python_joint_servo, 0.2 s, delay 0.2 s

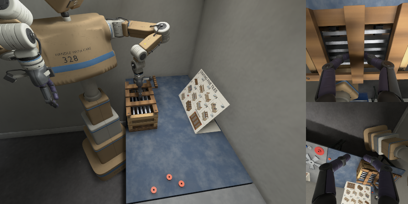R joints 133 20 -112 93 -83 40 -9, 389 -203 450, 0 0 -100, -97 23 0, 33, tips 0 -25 146, 0 24 146. L joints 94 38 -115 129 -70 -11 -31, 279 254 184, 0 0 -100, 88 -48 0, 29, tips 0 22 145, 0 -24 146. Torso joints 641. Base. Camera 939 -162 821, -57 47 -68, 62 79 2
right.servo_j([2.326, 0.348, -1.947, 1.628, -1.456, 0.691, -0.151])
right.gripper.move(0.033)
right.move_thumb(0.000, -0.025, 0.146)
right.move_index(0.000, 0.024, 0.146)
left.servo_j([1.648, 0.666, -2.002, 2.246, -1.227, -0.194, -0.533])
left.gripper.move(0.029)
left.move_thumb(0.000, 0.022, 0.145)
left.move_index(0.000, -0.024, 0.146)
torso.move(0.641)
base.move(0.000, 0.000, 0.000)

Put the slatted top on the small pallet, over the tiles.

right.move_thumb(0.000, -0.026, 0.146)
left.servo_j([1.608, 0.661, -2.015, 2.216, -1.208, -0.231, -0.560])
left.gripper.move(0.014)
left.move_thumb(0.000, -0.003, 0.133)
left.move_index(0.000, 0.015, 0.127)
